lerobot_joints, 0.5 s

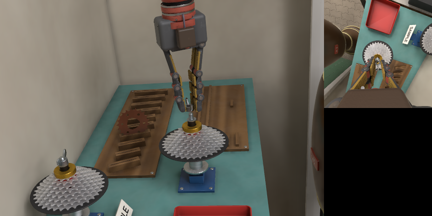R joints -5 -5 39 105 0 41 -100, 473 44 196, -1 0 -100, 97 26 -1, 17. Torso joints 253. Base. Camera 446 867 577, 9 -90 -43, -99 -4 -12
{"j1.pos": -5.4, "j2.pos": -4.7, "j3.pos": 39.2, "j4.pos": 104.8, "j5.pos": 0.5, "j6.pos": 41.2, "j7.pos": -100.1, "grip.pos": 13, "t1.pos": 253.5, "forward.pos": 0.0, "left.pos": 0.0, "turn_left.pos": 0.0}

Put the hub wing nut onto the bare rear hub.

{"j1.pos": -5.2, "j2.pos": -4.6, "j3.pos": 39.2, "j4.pos": 104.7, "j5.pos": 0.4, "j6.pos": 41.2, "j7.pos": -100.3, "grip.pos": 10, "t1.pos": 253.5, "forward.pos": 0.0, "left.pos": 0.0, "turn_left.pos": 0.0}
